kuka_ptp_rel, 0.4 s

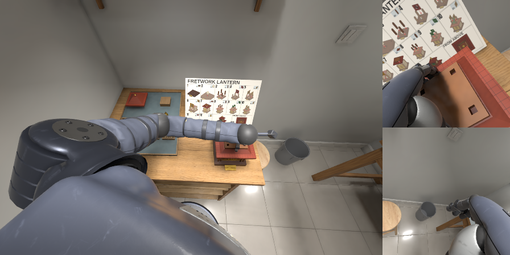R joints -20 132 28 111 101 -50 46, 529 -290 531, 0 0 -100, 100 0 0, 96, tips 15 -12 123, 21 106 124, 4 106 125, -13 107 122, -28 104 102. L joints 41 19 -68 99 13 -99 98, 503 57 155, -4 -10 -99, -83 -55 9, 96, tips 15 -1 126, 21 -121 114, 4 -121 114, -12 -121 112, -28 -116 93. Torso joints 897. Base. Head 35 56. Camera 108 40 767, 46 32 -83, 58 -82 0

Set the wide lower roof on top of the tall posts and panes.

R: PTP_REL {A1 0.06, A2 -0.07, A3 -0.03, A4 0.04, A5 -0.01, A6 -0.02, A7 -0.02}
L: PTP_REL {A1 0.00, A2 -0.02, A3 -0.02, A4 0.03, A5 -0.02, A6 -0.05, A7 0.02}
L: SET_thumb({thumb_x 0.5, thumb_y 17.9, thumb_z -7.7})
L: SET_index({index_x 0.1, index_y -7.7, index_z -6.0})
L: SET_middle({middle_x 0.0, middle_y -6.4, middle_z -4.9})
L: SET_ring({ring_x -0.2, ring_y -5.3, ring_z -3.8})
L: SET_little({little_x -1.5, little_y -4.9, little_z -5.5})
